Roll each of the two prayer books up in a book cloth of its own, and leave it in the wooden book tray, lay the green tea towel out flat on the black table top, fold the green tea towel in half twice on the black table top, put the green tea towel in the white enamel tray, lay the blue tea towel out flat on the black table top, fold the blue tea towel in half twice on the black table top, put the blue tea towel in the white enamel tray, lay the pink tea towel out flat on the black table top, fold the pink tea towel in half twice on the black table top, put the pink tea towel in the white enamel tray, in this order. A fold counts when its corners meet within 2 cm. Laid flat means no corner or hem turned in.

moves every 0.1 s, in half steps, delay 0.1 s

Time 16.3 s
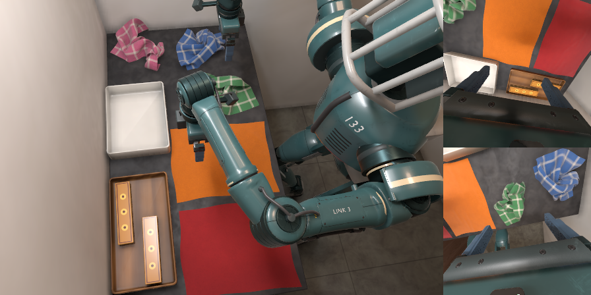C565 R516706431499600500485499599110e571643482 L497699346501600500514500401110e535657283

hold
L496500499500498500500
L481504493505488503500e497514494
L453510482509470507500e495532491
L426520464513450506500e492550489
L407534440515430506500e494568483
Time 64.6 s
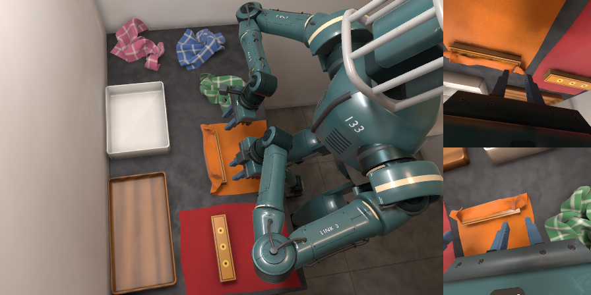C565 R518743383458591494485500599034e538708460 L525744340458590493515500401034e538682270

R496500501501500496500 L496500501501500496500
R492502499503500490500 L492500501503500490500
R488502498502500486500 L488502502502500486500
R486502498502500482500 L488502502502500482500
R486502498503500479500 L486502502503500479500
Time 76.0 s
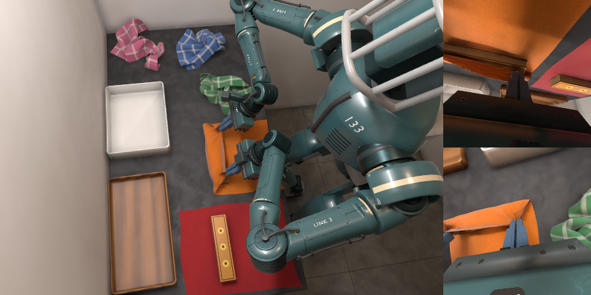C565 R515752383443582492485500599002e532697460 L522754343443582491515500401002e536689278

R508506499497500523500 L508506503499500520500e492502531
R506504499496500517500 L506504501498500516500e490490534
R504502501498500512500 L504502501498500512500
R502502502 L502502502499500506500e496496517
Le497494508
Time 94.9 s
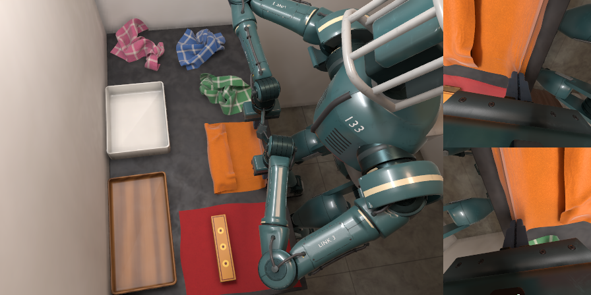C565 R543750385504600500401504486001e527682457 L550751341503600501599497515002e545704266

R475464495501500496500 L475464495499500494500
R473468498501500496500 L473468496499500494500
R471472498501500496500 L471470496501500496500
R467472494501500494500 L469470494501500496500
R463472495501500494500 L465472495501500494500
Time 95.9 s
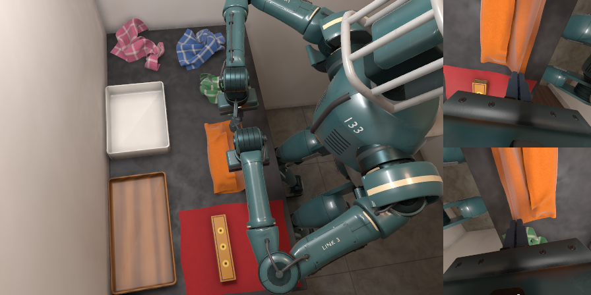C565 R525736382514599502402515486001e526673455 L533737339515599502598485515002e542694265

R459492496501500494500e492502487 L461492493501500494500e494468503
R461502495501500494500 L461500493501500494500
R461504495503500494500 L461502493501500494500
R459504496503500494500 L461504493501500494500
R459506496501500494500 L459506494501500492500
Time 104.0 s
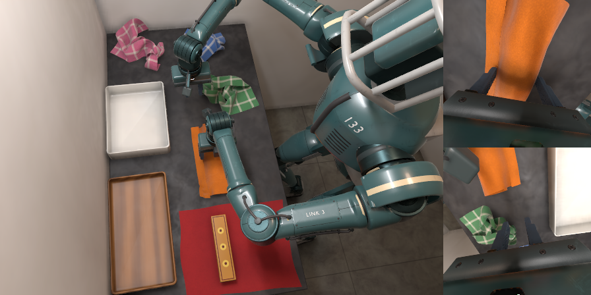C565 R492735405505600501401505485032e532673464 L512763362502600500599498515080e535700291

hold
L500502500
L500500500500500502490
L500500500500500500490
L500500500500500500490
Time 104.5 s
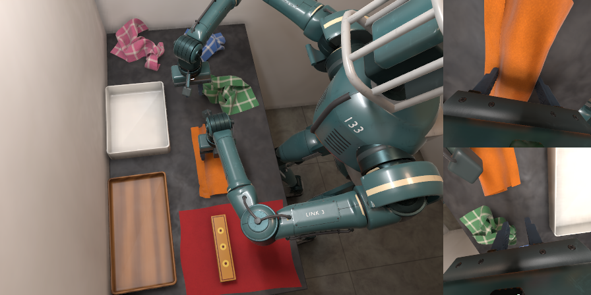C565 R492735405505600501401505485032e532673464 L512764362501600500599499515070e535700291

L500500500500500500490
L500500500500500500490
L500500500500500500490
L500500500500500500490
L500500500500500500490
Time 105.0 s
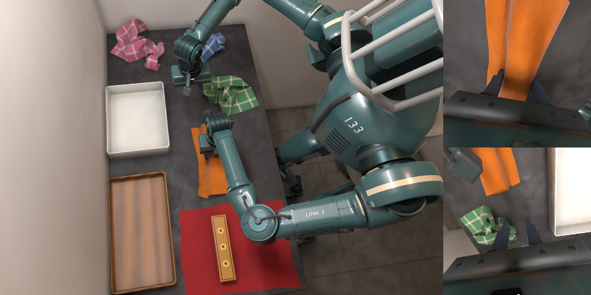C565 R492735405505600501401505485032e532673464 L512764362501600500599499515049e535700291

L500500500500500500490
L500500500500500500490
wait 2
L498492500
L498484498
L496478499
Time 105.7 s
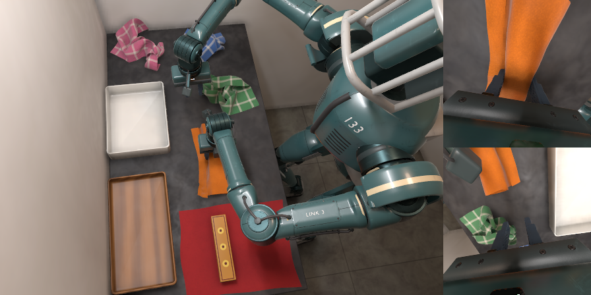C565 R492735405505600501401505485032e532673464 L512762362501600500599499515049e535699291

L496474499
L496472499
L495472497
L495476497
L494480497
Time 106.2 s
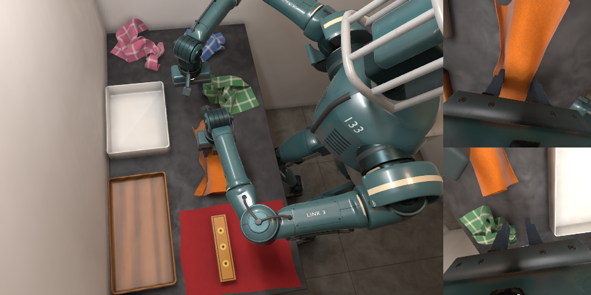C565 R492735405505600501401505485032e532673464 L511755361501600500599499515049e534696290

L493486493
L490488487
L489490479
L486490474
L485492468
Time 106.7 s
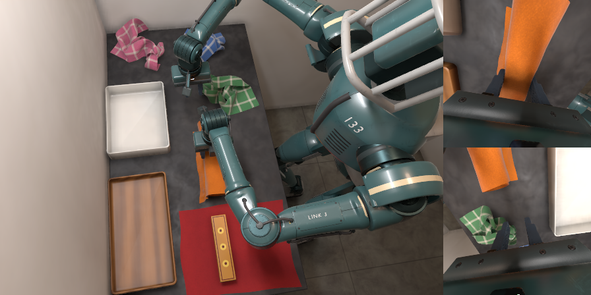C565 R492735405505600501401505485032e532673464 L508752357501600500599499515049e534694286

L483492464
L482492458
L482494456
L484496454
L484496454
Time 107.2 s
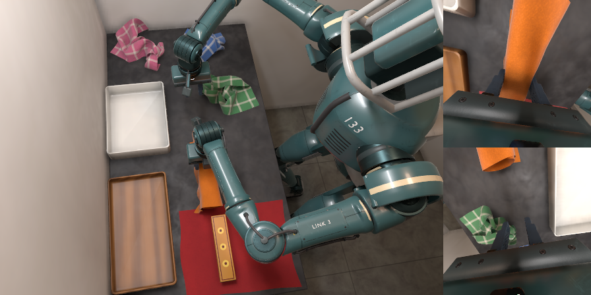C565 R492735405505600501401505485032e532673464 L503751344501600500599499515049e536692278

L484496456
L484498458
L484498456
L484498454500500502500
L481498450499500504500
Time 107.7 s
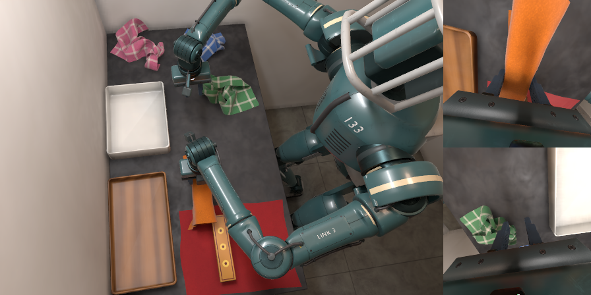C565 R492735405505600501401505485032e532673464 L499750334501600501599499515049e539691270

L483498448
L483500448499500504500
L483500448
L485498450499500504500
L486498456499500506500
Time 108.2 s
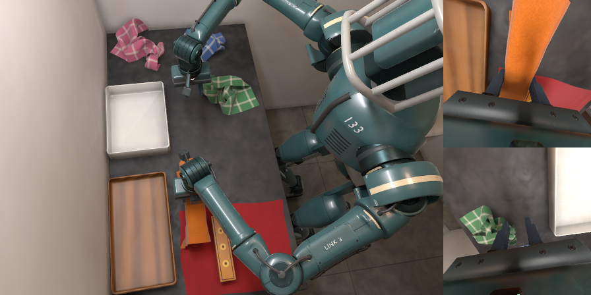C565 R492735405505600501401505485032e532673464 L494750318497600500599503515049e543690261

L489498465
L493500475
L496498486
hold
L500498502500500502500
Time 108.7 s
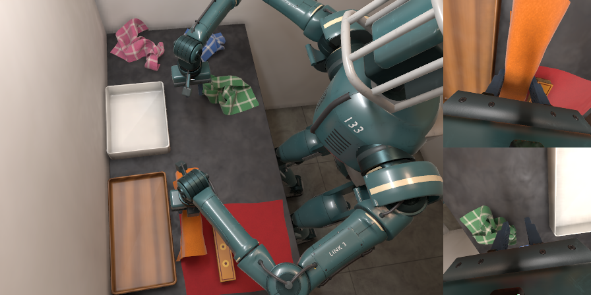C565 R492735405505600501401505485032e532673464 L493750314495600499599505515049e545690258

hold
L500500500
hold
hold
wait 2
L491500493
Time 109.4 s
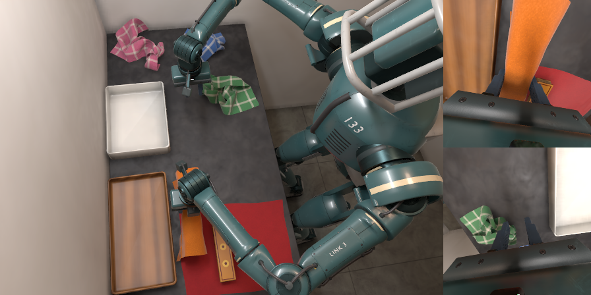C565 R492735405505600501401505485032e532673464 L493750314495600500599505515049e546690258

L482500486
L473500481498500502500
L469500480499500504500
L465500479499500504500
L463502477499500504500
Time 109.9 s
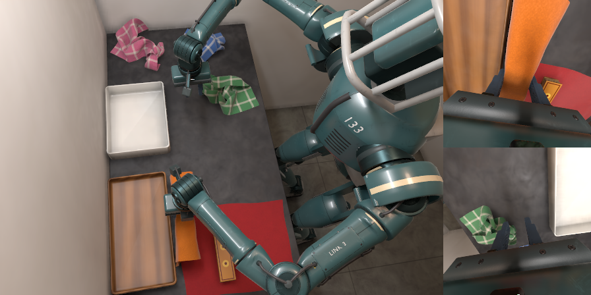C565 R492735405505600501401505485032e532673464 L487751310493600499599507515049e545690259

L463502481499500504500
L466502485499500504500
L466502488499500506500
L467502492
L469504494501500504500
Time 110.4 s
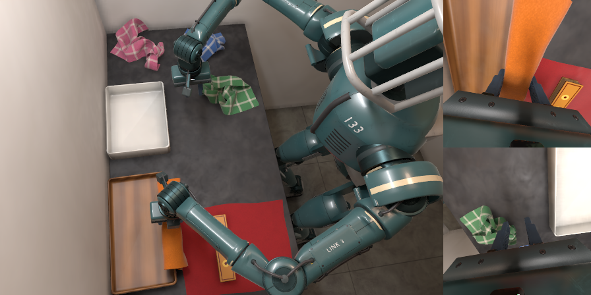C565 R492735405505600501401505485032e532673464 L477752305489599498598511515049e543690262

L469506494499500506500
L469506494499500506500
L469506494499500504500
L471506496501500504500
L473506496501500504500
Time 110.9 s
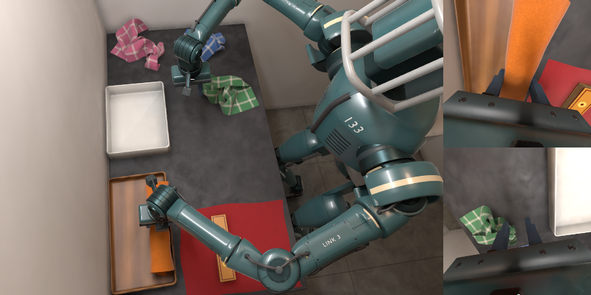C565 R492735405505600501401505485032e532673464 L468753304485599497598515515049e540690267

L475506495499500504500
L477508497499500504500
L479510497
L481508497500500502500
L481508497
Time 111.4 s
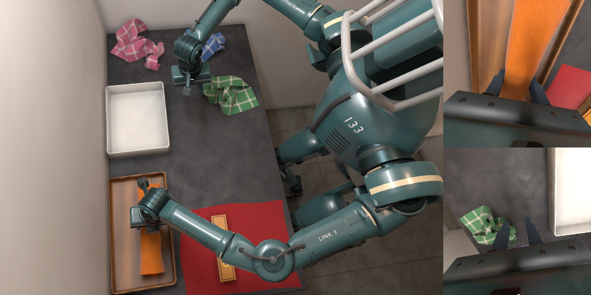C565 R492735405505600501401505485032e532673464 L462756302482598497597518515049e538692271

L482508498499500504500
L482508498
L482508498
L482506498500500502500
L481504496
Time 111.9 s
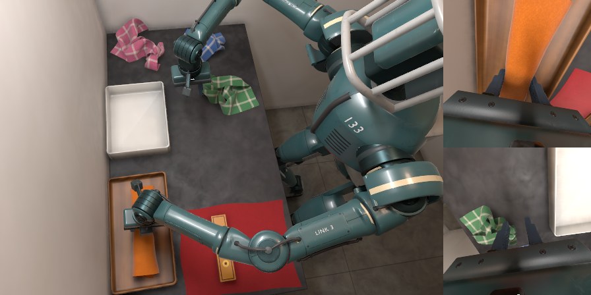C565 R492735405505600501401505485032e532673464 L456758302480598497597521515049e537693277

L479504497501500504500
L477504497
L479504497498500502500
L482504498498500502500
L486502498
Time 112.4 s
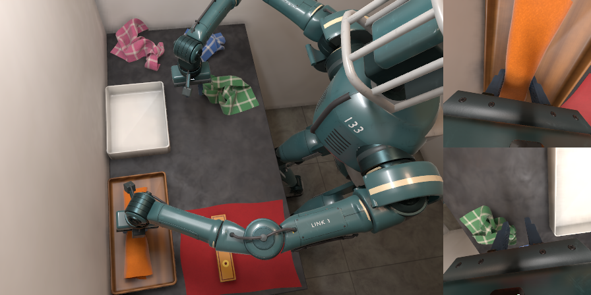C565 R492735405505600501401505485032e532673464 L450760301477597496596523515049e535693284

L490502497500500502500
L494500499
hold
hold
hold
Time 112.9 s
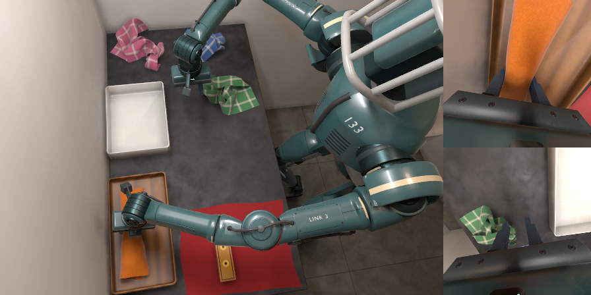C565 R492735405505600501401505485032e532673464 L449760301476597496596524515049e534693286

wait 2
L500502500
L500504500
L500506500
L500506498
L500508500
L500498500
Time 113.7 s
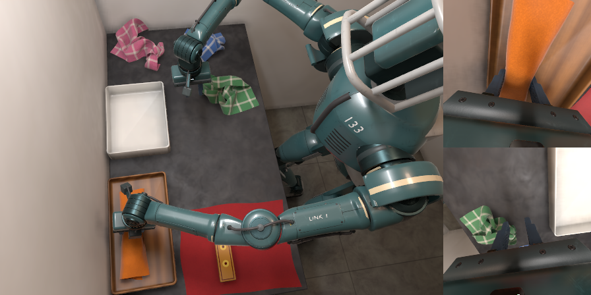C565 R492735405505600501401505485032e532673464 L449761301476597496596524515049e534694287

L500498500
hold
hold
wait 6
R500500498500500500497 L500500500500500500517
R501500496
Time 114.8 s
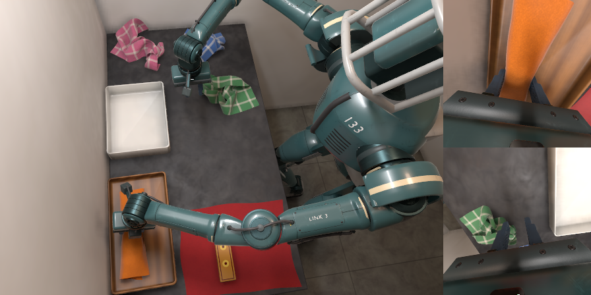C565 R492735405505600501401505485032e532673464 L449761301476597496596524515050e534693287

R501500494500500500495 L500498500500500500517
R503502492500504500500 L500492500
R504502487500508502500 L502484500
R507504481501514504500 L504476499
R509504477499518504495 L506470501
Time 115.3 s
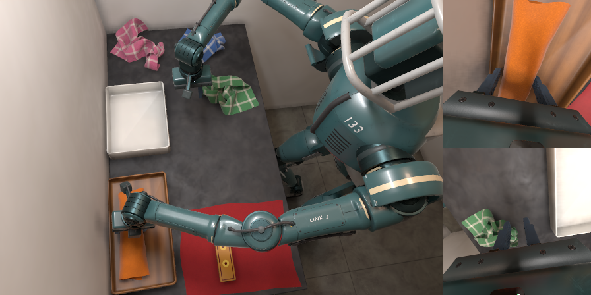C565 R493736401503600501400503493023e531673463 L449757301476597496596524515067e534692284

R510506472499522504500 L506466503
R512508468499526504500 L508464501500500498500
R512508466501526504500 L510468501
R512506468501526504496 L510472501
R512506466500526502500 L510480501500502498500
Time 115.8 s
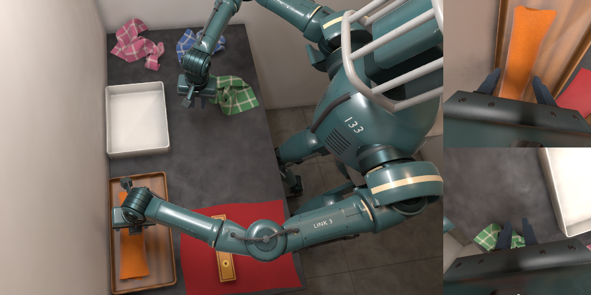C565 R496738392500600501401500517018e528674460 L452748301477597496596523514067e535688279

R510508466498526500500 L512486498499504496500
R509508462500526500500 L516488498499506496500
R511508460500526500495e482498472 L518486496499508496500
R512508456500528500500e479496465 L521488491499510496500
R512508454500530500500 L523488491499514496497
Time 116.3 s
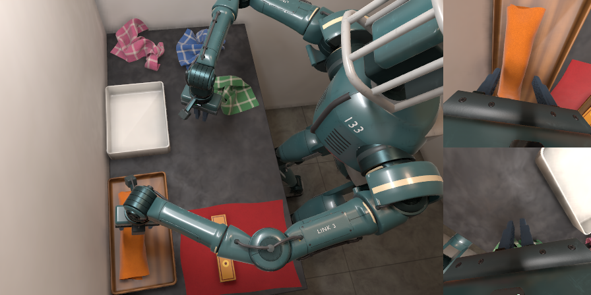C565 R499740383500600500408500539013e524674452 L456745300480598497598520508067e537686273

R512510452500532500500 L525490489497516496500
R511510450500532500496 L527490488497516494500
R513510450500534500500 L527490488497518494500
R513508450500534502500 L528490486497520494500
R511508448498532502500 L530492484497520494500
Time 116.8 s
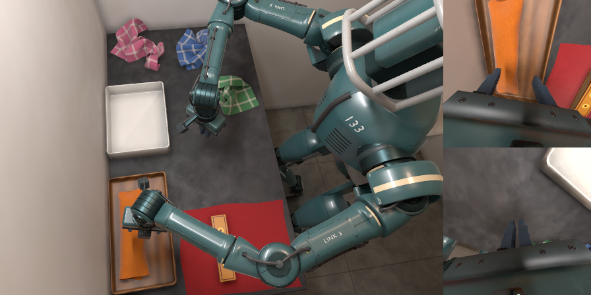C565 R503743368500600501426499568008e519676441 L464742296484599498598515489064e540684265

R511510448498532500500e484502456 L530492484497520494493
R511510450500532500500 L530492484497522494500
R511508450500532500503 L530492484499522494500
R511508450500530500503 L530492486499520494500
R510508454500530500503 L528494486497520494496
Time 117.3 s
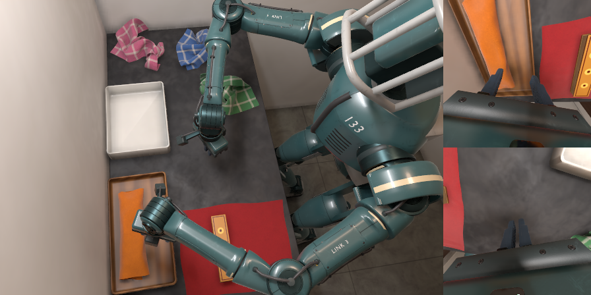C565 R506745355500600500447500585011e515677428 L472740292488599499595511472058e545683258

R510508456500528500495 L526494486497520494500
R510508458500526500489 L524494485499520494500
R509506460498524502500 L524494487499518494500
R507506465498522502500e497500466 L523496489499516496497
R506506469500518500500 L519496489499514496500
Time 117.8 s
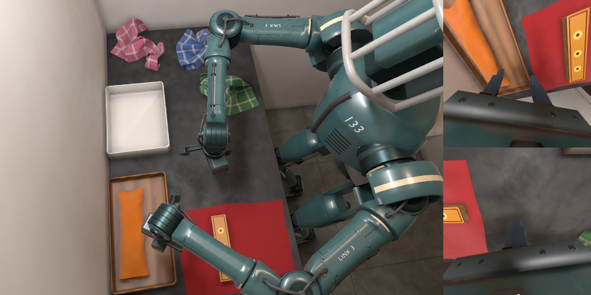C565 R508747344500600500471500596000e514679418 L479739289493600499588506454051e548682252

R506504473500516500500 L517496490499512496500
R505504479500514500500 L513496494500510498500
R504504483500510500500 L509498495500508498500
R501502492500506500500
L502500500
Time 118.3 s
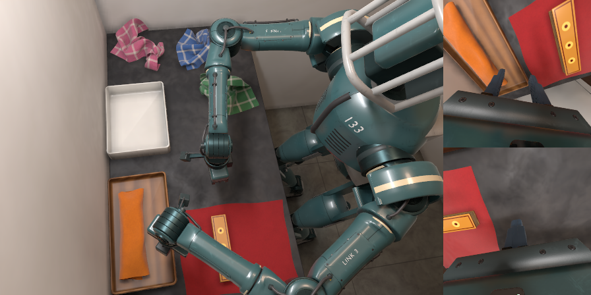C565 R509748339500600500480500598000e514680412 L482738287495600499585504448051e550682250

hold
hold
R503502490 L500502498500504500500
R505504481 L502504498500510500497
R506506473500502500500 L503504495500516498500
